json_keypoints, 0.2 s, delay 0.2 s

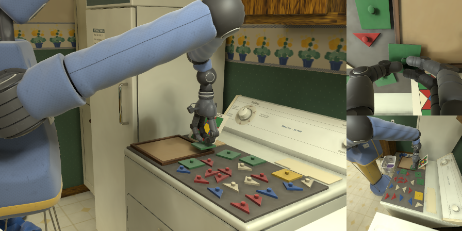R 736 79 60, 1 0 -100, -17 99 0, 3, tips 0 -15 159, 15 14 161, -15 8 159. Base. Camera 153 -1168 523, 33 91 -25, 94 -33 1
{"arm": {"points": [734.4, 79.0, 179.9, 737.8, 67.4, 60.0, 733.9, 90.4, 59.9], "thumb": [0.0, -15.1, 158.9], "index": [15.2, 13.6, 160.5], "middle": [-15.2, 7.7, 158.8]}, "base": [0.0, 0.0, 0.000]}

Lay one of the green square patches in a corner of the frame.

{"arm": {"points": [716.7, 102.2, 169.7, 718.6, 93.2, 49.6, 715.3, 113.2, 49.7], "thumb": [0.0, -12.4, 157.1], "index": [15.2, 9.4, 158.5], "middle": [-15.2, 7.8, 159.1]}}
